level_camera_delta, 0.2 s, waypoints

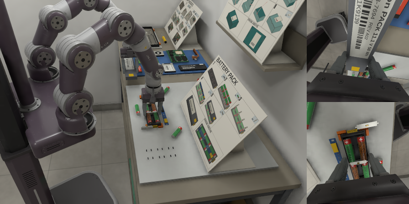R 21 739 886, 0 100 0, -98 0 -17, 59. L -98 694 1170, 6 94 -34, 99 0 17, 59. Base. Camera 781, 2 61 79, 100 -4 0

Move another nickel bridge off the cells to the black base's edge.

R500500500500500500488 L500500500500500500490 B500500500
